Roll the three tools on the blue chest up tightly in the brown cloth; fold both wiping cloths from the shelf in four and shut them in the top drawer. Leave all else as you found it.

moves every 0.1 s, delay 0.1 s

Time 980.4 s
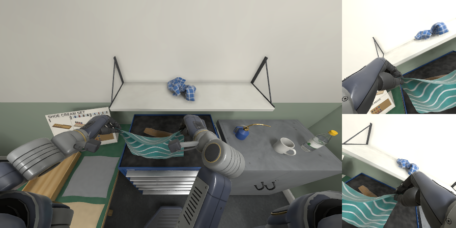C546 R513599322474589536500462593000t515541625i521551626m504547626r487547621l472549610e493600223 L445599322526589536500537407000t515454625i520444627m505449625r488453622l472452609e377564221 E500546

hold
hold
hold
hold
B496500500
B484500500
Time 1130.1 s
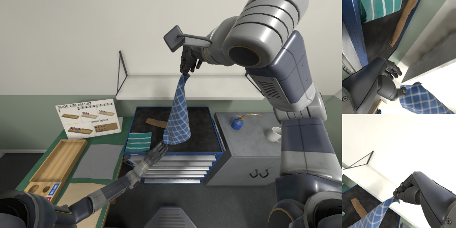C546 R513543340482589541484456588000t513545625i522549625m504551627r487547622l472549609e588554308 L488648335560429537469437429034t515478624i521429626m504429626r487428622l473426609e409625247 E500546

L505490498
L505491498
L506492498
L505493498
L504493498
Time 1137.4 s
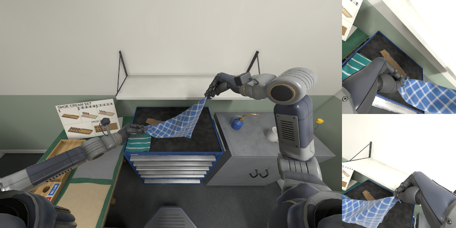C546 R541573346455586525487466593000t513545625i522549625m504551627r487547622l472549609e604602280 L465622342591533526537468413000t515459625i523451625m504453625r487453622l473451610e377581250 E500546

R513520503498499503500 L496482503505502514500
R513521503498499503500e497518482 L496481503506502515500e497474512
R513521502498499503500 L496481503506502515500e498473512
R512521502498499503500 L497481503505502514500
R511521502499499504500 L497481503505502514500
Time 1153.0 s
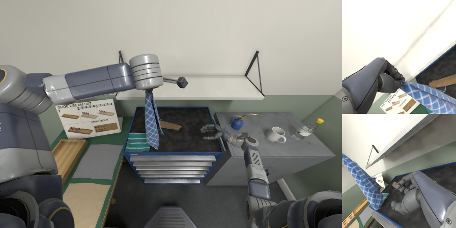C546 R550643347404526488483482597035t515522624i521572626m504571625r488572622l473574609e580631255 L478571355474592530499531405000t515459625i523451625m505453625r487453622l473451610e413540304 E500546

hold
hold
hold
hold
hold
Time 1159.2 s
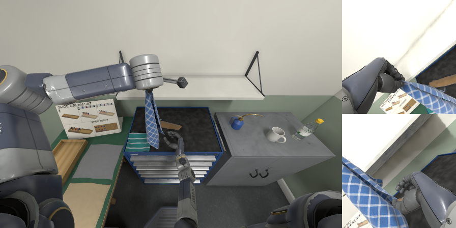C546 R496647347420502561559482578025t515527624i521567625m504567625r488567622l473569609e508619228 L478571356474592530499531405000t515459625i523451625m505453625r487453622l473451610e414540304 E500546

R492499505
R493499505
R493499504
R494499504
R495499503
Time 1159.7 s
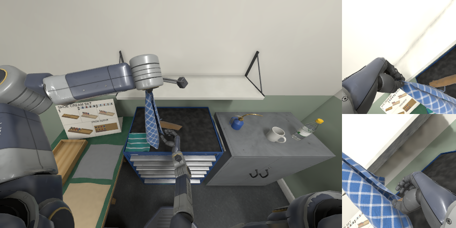C546 R491647350421502561559482578025t515527624i521567625m504567625r488567622l473569609e506618232 L478571356474592530499531405000t515459625i523451625m505453625r487453622l473451610e414540304 E500546

R495499502
R497499502
R499499501
hold
hold
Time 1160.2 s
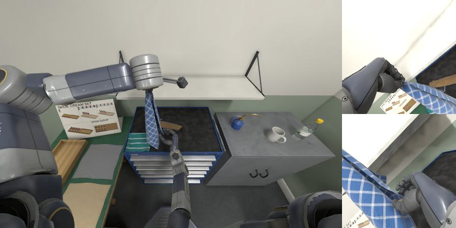C546 R489647352421502561559482578025t515527624i521567625m504567625r488567622l473569609e505618233 L478571356474592530499531405000t515459625i523451625m505453625r487453622l473451610e414540304 E500546

Rt500503500i500496500m500496500r500496500l500496500
Rt500504500i500495500r500495500l500495500
Ri500495500m500496500r500495500l500495500
Rt500503500i500495500m500496500r500495500l500495500
Rt500503500i500495500m500496500r500495500l500495500
Rt500503500i500495500m500495500r500495500l500495500
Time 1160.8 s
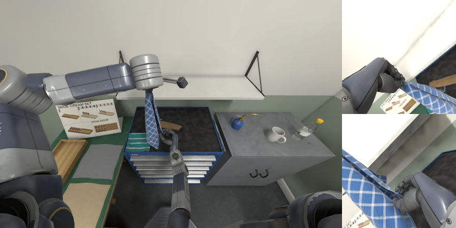C546 R489647352421502561559482578015t515531624i521560625m504561625r488560622l473563609e505618233 L478571356474592530499531405000t515459625i523451625m505453625r487453622l473451610e414540304 E500546

Rt500503500i500495500m500495500r500495500l500495500
Rt500503500i500495500m500495500r500495500l500495500
Rt500503500i500494500m500495500r500495500l500495500
Rt500504500i500494499m500495500r500495500l500495500
Ri500494499m500495500r500495500l500495500
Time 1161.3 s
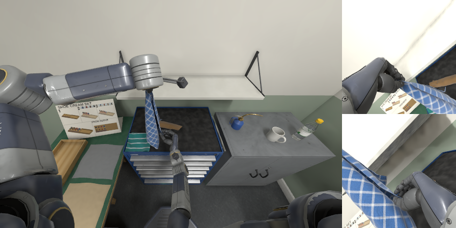C546 R489647352421502561559482578003t515536624i521553626m504554625r488553622l473555609e505618233 L478571356474592530499531405000t515459625i523451625m505453625r487453622l473451610e414540304 E500546

Rt500504500i500495499m500495500r500495500l500495500
Rt500505500m500495500
Rt500506500
Rt500507500
Rt500512496i499493497m500496498
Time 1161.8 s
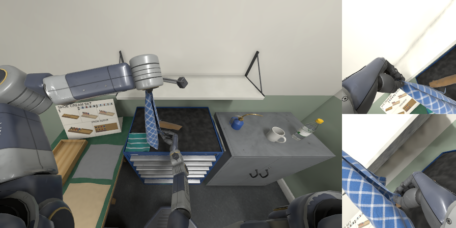C546 R489647352421502561559482578000t515537626i521551626m504549626r488547622l473549609e505618233 L478571356474592530499531405000t515459625i523451625m505453625r487453622l473451610e414540304 E500546

Rt502522491i499487494m501493496
Rt503529486i498482492m501491495
hold
hold
hold
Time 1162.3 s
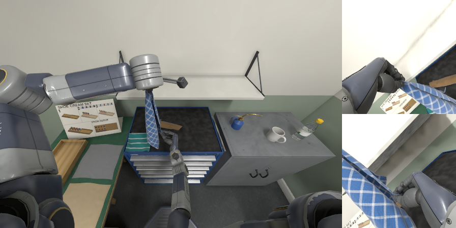C546 R489647352421502561559482578000t516539625i522550626m504546625r488547622l473549609e505618233 L478571356474592530499531405000t515459625i523451625m505453625r487453622l473451610e414540304 E500546

hold
hold
hold
hold
hold
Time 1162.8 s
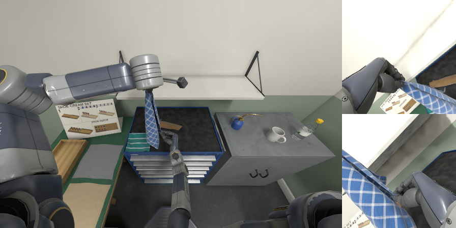C546 R489647352421502561559482578000t516539625i522550626m504546625r488547622l473549609e505618233 L478571356474592530499531405000t515459625i523451625m505453625r487453622l473451610e414540304 E500546

hold
hold
hold
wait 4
R503498499500500499500 L501499499500500499500
R506496499500500498500 L500498499500501498500
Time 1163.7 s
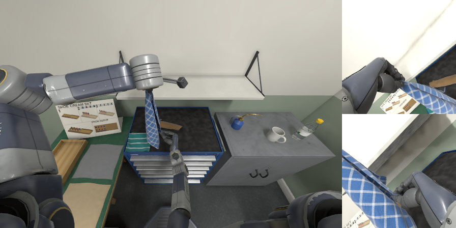C546 R489647352421503561559482578000t516539625i522550626m504546625r488547622l473549609e505618233 L478571356474592530499531405000t515459625i523451625m505453625r487453622l473451610e414540304 E500546

R508495498500500498500 L500497498500501497500
R510494498500500497500 L500497497500501497500
R511493498499499496500 L500497497500501497500
R512493498499499496500 L500496498501501497500
R513491498500499496500 L500496498501501496500
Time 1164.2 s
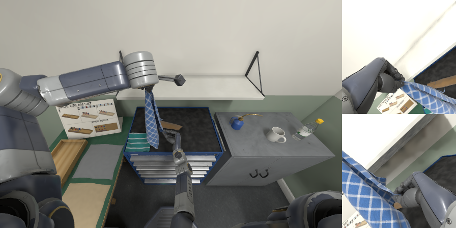C546 R494644351420508560557479579000t516539625i522550626m504546625r488547622l473549609e508620229 L478570355480593531499531405000t515459625i523451625m505453625r487453622l473451610e410542303 E500546

R514491498500499496500 L500497497500502496500
R515491497499499496500 L499497496500502495500
R515490497499499495500 L499496496500502495500
R516489497499499495500 L500497496500502495500
R517489496499499494500e518510493 L500498495501502494500e491505494
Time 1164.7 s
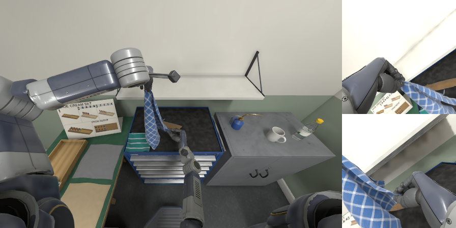C546 R501640351420516558554475581000t516539625i522550626m504546625r488547622l473549609e516624225 L477569354490594532499532405000t515459625i523451625m505453625r487453622l473451610e406545300 E500546

R517488496499499494500e518509494 L500498495501502494500
R518487496499499494500 L500498495500502494500
R519488495499499494500 L500499495500502494500
R518488495499499493500 L500499495500502494500
R518487495499499493500 L500500494500503493500
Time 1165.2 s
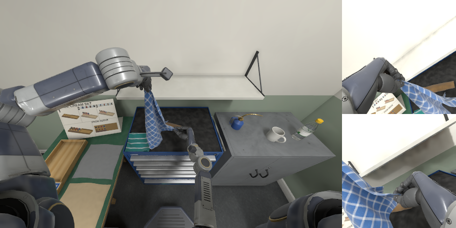C546 R511634349422527556549471582000t516539625i522550626m504546625r488547622l473549609e523628223 L477568352502595533499533405000t515459625i523451625m504453625r487453622l473451610e400549297 E500546

R519487495499498493500 L500501493501503493500
R519487494499498493500 L500501493501502493500
R519487494499499493500 L501502492500503493500
R519488493499499493500 L501504492500503493500
R520488493499499493500 L502504492501503493500
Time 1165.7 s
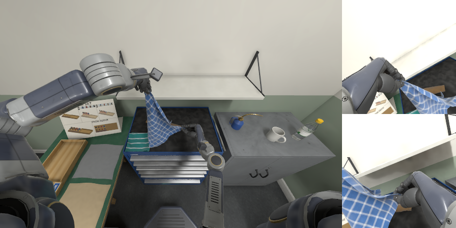C546 R521627346425539553542466584000t516539625i522550626m504546625r488547622l473549609e525629224 L478569349517593533498533406000t515459625i523451625m504453625r487453622l473451610e395558293 E500546

R520488493499498492500 L502505492500502492500
R519489493498498492500 L502507491500502492500
R519489492498498492500 L502508491501503493500e490517488
R518489492499498492500 L502508491501503493500e492517488
R518490492499499493500 L502509490500503492500
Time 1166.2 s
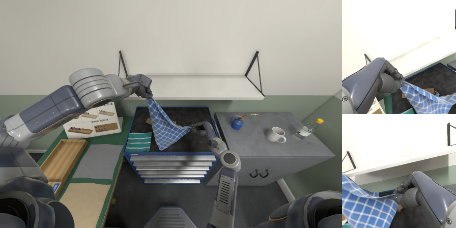C546 R532621342430552550534463586000t516539625i522550626m504545624r488547622l473549609e531632228 L479573345532589532499535406000t515459625i523451625m504453626r487453622l473451610e390568288 E500546

R518491491499499493500 L503510490500503492500
R517492491499498492500t502527488 L503512491500503493500
R517492491499498492500 L503513490500503493500
R517493491498498492500 L504514490501503492500
R516494491498498492500 L504514490501503492500
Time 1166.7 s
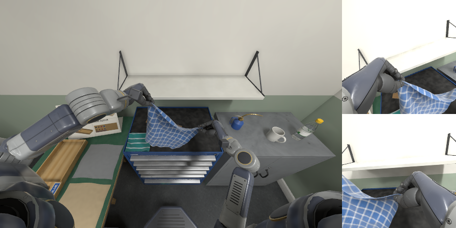C546 R542617338438563547526461588000t516540625i522550626m504545624r488547622l473549609e538635231 L480579340546583530498535406000t515459625i523451625m504453626r487453622l473451610e388583280 E500546

R516494491499499493500 L504515489500503493500
R516494491499499493500 L504515489500502493500e500524480
R515495491499498493500 L504516490500502493500e501524478
R514496491499498493500 L505517490500503493500e503526475
R513497491499499493500 L505517490501503493500e505526473
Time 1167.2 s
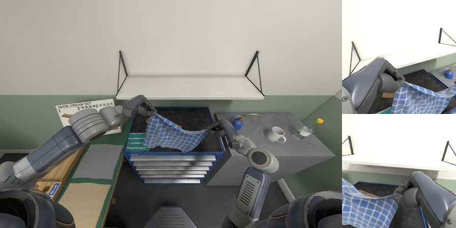C546 R550615334446572543518460590000t516540625i522550626m504545624r488547622l473549609e545636235 L483588335559576528499536407000t515459625i523451625m504453626r487453622l473451610e388598267 E500546

R513497491499499493500 L505516489501502494500
R512497491499499494500 L505516489500502494500
R511497491499499494500 L505517490500502494500
R511497491499498494500 L505517491500502494500
R510498491499498494500 L505516491500503494500
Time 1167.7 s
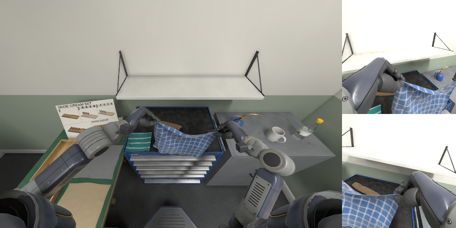C546 R557614329455579541511460591000t516540625i522550626m504545624r488547622l473549609e550637237 L486598330569567526499537407000t515459625i523451625m504453626r487453622l473451610e392610252 E500546

R510498492499499494500 L505515491500502495500
R509498493499499495500 L505515491500502495500
R508499493499499495500 L505514491500502495500
R507499493499499495500 L504513492500502496500
R506498493499500496500 L504512493501502496500
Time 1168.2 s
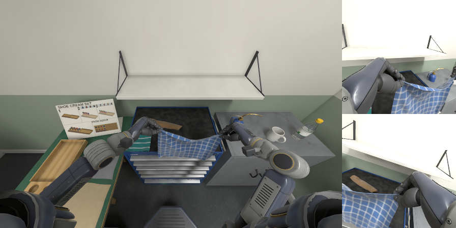C546 R562613325463585538505461592000t516540625i522550626m504545624r488547622l473549609e554637239 L489606326577560523499537407000t515459625i523452625m504453626r487453622l473451610e394613240 E500546

R505498494499500496500 L503511493500501496500
R504499496 L502506495
hold
hold
hold
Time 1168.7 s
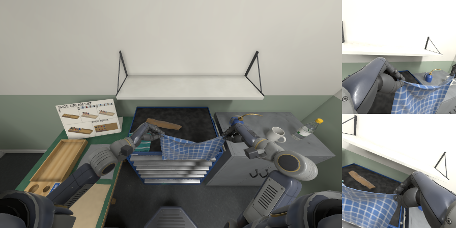C546 R564613324466587537503462592000t516540625i522550626m504545624r488547622l473549609e555637239 L490609324579556523500537407000t515459625i523452625m504453626r487453622l473451610e395614237 E500546

hold
hold
R499500498
hold
hold
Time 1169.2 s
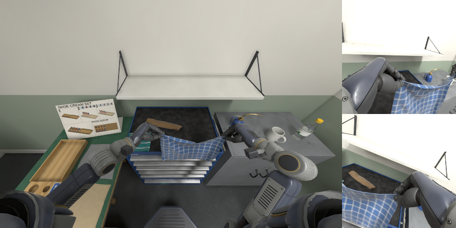C546 R564613324466587537503462592000t516540625i522550626m504545624r488547622l473549609e555637239 L490609324579557522500537407000t515459625i523452625m504453626r487453622l473451610e395613237 E500546

R500499499
hold
hold
hold
hold
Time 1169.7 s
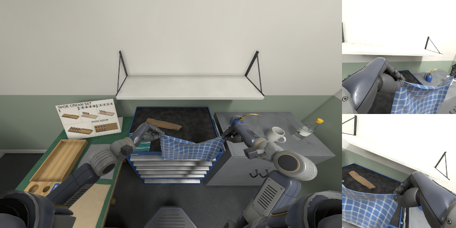C546 R564613324466587537503462592000t516540625i522550626m504545624r488547622l473549609e555637239 L490609324579557522500537407000t515459625i523452625m504453626r487453622l473451610e395613237 E500546

hold
R502499497500499499500 L502504496501501499500
R504499495500499497500 L503508494501501497500
R504499495 L503508495500501497500
R504499495500500498500 L503506496500501498500
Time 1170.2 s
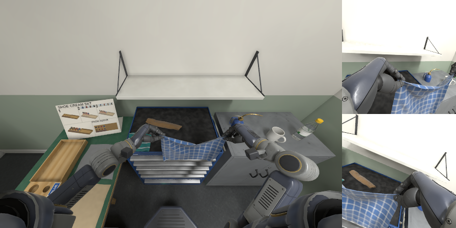C546 R565613323468587536501462592000t516540625i522550626m504545624r488547622l473549609e555637239 L491612323581554522500538407000t515459625i523452625m504453626r487453622l473451610e394613234 E500546

L501503497
hold
hold
hold
hold
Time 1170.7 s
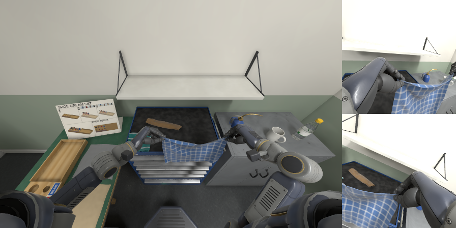C546 R566613322469588536500462592000t516540625i522550626m504545624r488547622l473549609e556637239 L491613322582553521500538407000t515459625i523452625m504453626r487453622l473451610e394613234 E500546

hold
hold
hold
hold
hold
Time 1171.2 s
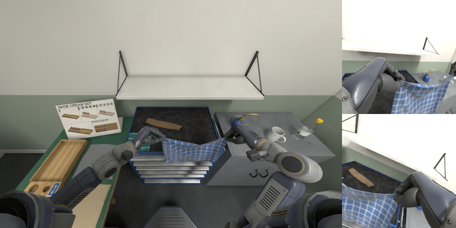C546 R566613322469588536500462592000t516540625i522550626m504545624r488547622l473549609e556637239 L491613322582553521500538407000t515459625i523452625m504453626r487453622l473451610e394613234 E500546

hold
hold
hold
hold
hold
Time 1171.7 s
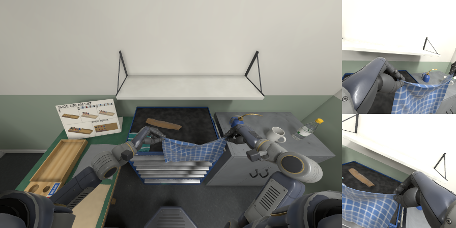C546 R566613322469588536500462592000t516540625i522550626m504545624r488547622l473549609e556637239 L491613322582553521500538407000t515459625i523452625m504453626r487453622l473451610e394613234 E500546

hold
hold
R501500499
R502500499 L499500499
R503499499 L498500499
R503499498 L497500499
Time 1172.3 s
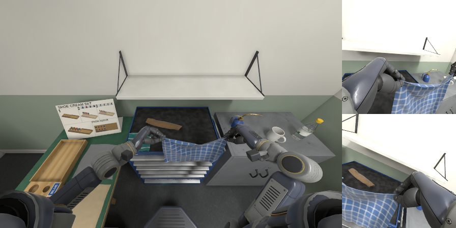C546 R566613322469588536500462592000t516540625i522550626m504545624r488547622l473549609e556637239 L491613322582553521500538407000t515459625i523452625m504453626r487453622l473451610e394612234 E500546

R503500498
L499499498
R501499499 L499499498
R501499499
hold
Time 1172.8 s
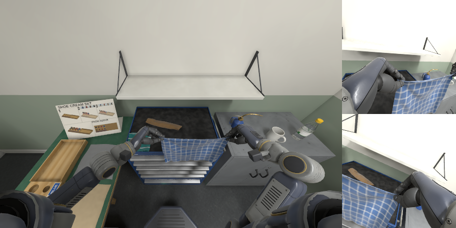C546 R567612322469588536500462592000t516540625i522550626m504545624r488547622l473549609e557637240 L490613322582553521500538407000t515459625i523452625m504453626r487453622l473451610e393611234 E500546

hold
hold
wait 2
R500502499 L500502499
R500506499 L500505500
R500512500500500499500 L500511501
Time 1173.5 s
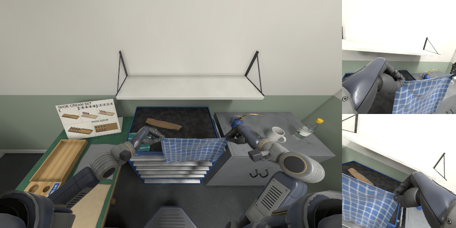C546 R567613322469588536500462592000t516540625i522550626m504545624r488547622l473549609e555637239 L490614322582553521500538407000t515459625i523452625m504453626r487453622l473451610e393611234 E500546

R500517502 L501517502
R499520505500501498500 L501520504
R499521508 L501522507
R499520512500501498500 L500520512
R500517515 L500517516
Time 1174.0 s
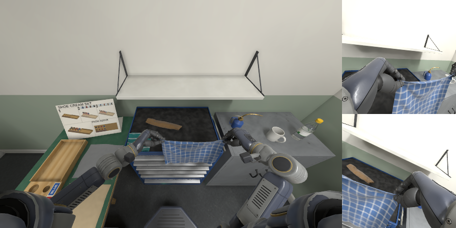C546 R567624326472589536500462593000t516540625i522550626m504545624r488547622l473549609e546636237 L490624326582553521500538407000t515459625i523452625m504453626r487453622l473451610e393612237 E500546

R501513519 L501513519501500500500
R502509522501500500500 L501509521
R501507522 L500507522
R501507522501500500500 L500507523
R500507522 L500507523
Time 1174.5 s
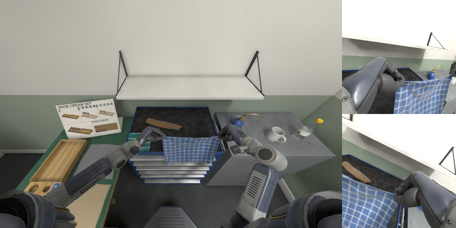C546 R567630337472589537500462592000t516540625i522550626m504545624r488547622l473549609e554637238 L490631338582553521499538408000t515459625i523452625m504453626r487453622l473451610e393611250 E500546

R500507522 L500507522501499500500
R500508522502501500500e519499505 L500508522
R500509521 L500509522502500500500
R501510521 L500510521
R500511521502500500500 L500511520
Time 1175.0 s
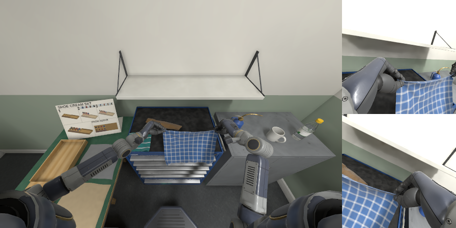C546 R567635351473588538500460592000t516540625i522550626m504545624r488547622l473549609e565636242 L490636351582553522499540408000t515459625i523452625m504453626r487453622l473451610e394608263 E500546

R500511520 L500511521501499500500
R500511520 L500511521
R501511521502500500500 L500511520501500500500
R501511521 L500511521502500500500
R500510521 L500510522
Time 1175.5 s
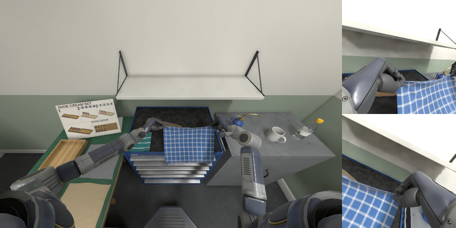C546 R567642363472587540500458591000t516540625i522550626m504544624r488547622l473549609e573634248 L490642363582552523499542409000t515459625i523452625m504453626r487453622l473451610e398605275 E500546

R500508521502500500500 L500509522501499500500
R500507519 L500507519501499500500
R500506516 L500506516502500500500
R500503511501501500500 L500503511
R500501506 L500502505
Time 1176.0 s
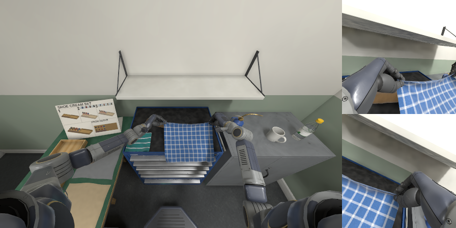C546 R567646374472587542500457590000t516540625i522550626m504544624r488547622l473549609e578632254 L491647374582552525499544410000t515459625i523452625m504453626r487453622l473451610e403603285 E500546

L499500501
hold
hold
hold
hold
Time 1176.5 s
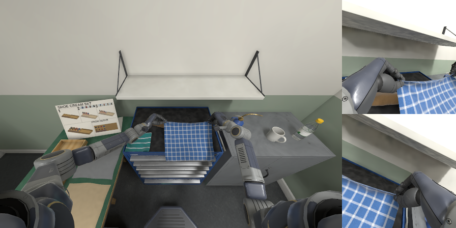C546 R567647375473586542501456590000t516540625i522550626m504544624r488547622l473549609e578632255 L490647376582552525499544410000t515459625i523452625m504453626r487453622l473451610e404603285 E500546

hold
R500499500 L500500501
R500499502 L500499502
R500499505 L500499504
R500499507 L500499507
R500499509 L500499509
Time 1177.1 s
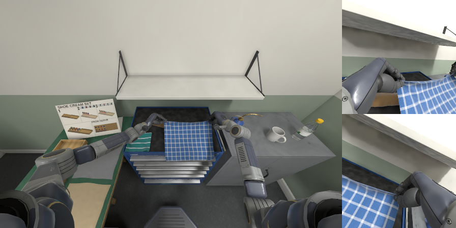C546 R567647378473586542500456590000t516540625i522550626m504544624r488547622l473549609e580631257 L491647378582552525499544410000t515459625i523452625m504453626r487453622l473451610e405602288 E500546

R500499510 L500499510
R500499510501500500500 L500499510
R500499509 L500499509
R500498508 L500498508
R500498507e508493510 L499498507
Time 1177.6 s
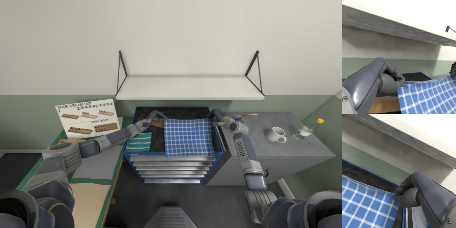C546 R567647383472586543500456590000t516540625i522550626m504544624r488547622l473549609e582628262 L491647384582552525499544410000t515459625i523452625m504453626r487453622l473451610e408599292 E500546

R500499505 L500499505
R500499502 L500499503
R500499500
hold
hold
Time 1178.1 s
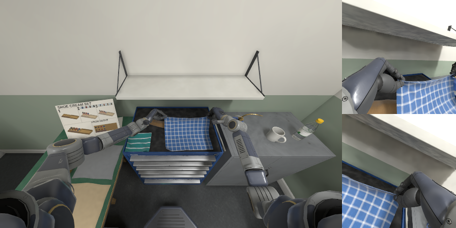C546 R567647386473586543500456590000t516540625i522550626m504544624r488547622l473549609e584627263 L490647386582552525499544410000t515459625i523452625m504453626r487453622l473451610e410598294 E500546

hold
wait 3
R500501497 L500501496
R500503495 L500502493
R501506491501500499500 L501504489
R502509487 L501507485501500500500
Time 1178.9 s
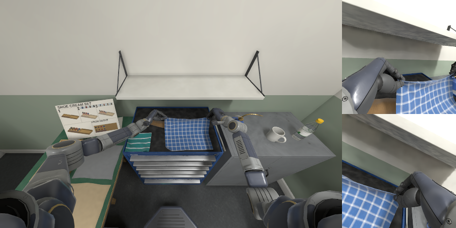C546 R567648384473586543500455589000t516540625i522550626m504544624r488547622l473549609e583628261 L491648384582552525499544410000t515459625i523452625m504453626r487453622l473451610e409600292 E500546

R502511484501501499500 L501509481
R502510481502501499500 L502509479501500500500
R501508479503500500500 L502508478502501501500
R501507478503500500500 L502508477502501503500
R501507478503500500500 L502508477502501504500
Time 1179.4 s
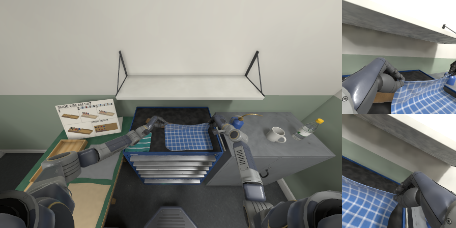C546 R569654374474584547501451587000t516540625i522550626m504545624r488547622l473549609e576633251 L492654373581553526498547412000t515459625i523452625m504453626r487453622l473451610e406607283 E500546

R502508478503499500500 L502507478502502503500
R502509479504499500500 L502507478503502504500
R501510480504500500500 L502509479503502505500
R501512480504500500500 L503511479503502505500
R502513481504500500500 L502511480503502504500
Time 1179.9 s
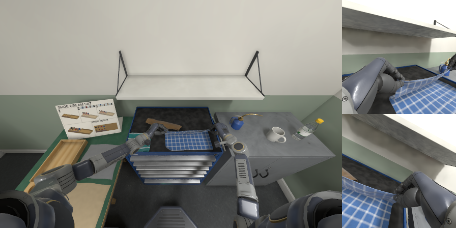C546 R569659363474581553500445583000t516540625i522550626m504545624r488547622l473549609e563636241 L493659362577558527491551414000t515459625i523452625m504453626r487453622l473451610e404613274 E500546

R502514482504500500500 L503513480503502505500
R502515482505500500500 L503514481503502505500
R502516483505500500500 L503515483503502505500
R502516485505500500500 L503516484503502505500
R502517485504500500500 L502517485503502505500
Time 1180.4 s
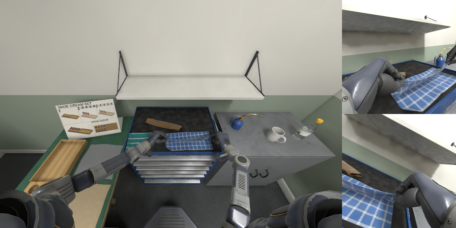C546 R571668355474575561501437578000t516540625i522550626m504545624r488547622l473549609e550637237 L494667352572564528483555418000t515459625i523452625m504453626r487453622l473451610e405617267 E500546

R501517486504499500500 L501517485503502506500
R500516488503500500500 L500515487502502505500
R500514490502500500500 L500514489502501505500
R500510492 L500510493502501504500
R501505495501500500500 L501505495
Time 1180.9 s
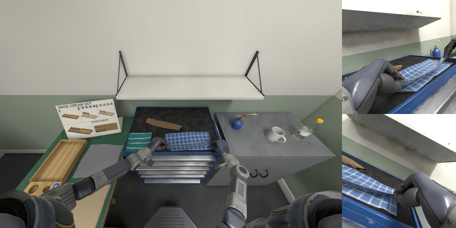C546 R571676349474572564500433575000t516540625i522550626m504545624r488547622l473549609e546636236 L494676346567569529476556421000t515459625i523451625m504453626r487453622l473451610e407620263 E500546

L500502497
R500500499
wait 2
R500500499 L500500500
R500501499 L501501500501500500500
R500503499 L501502500
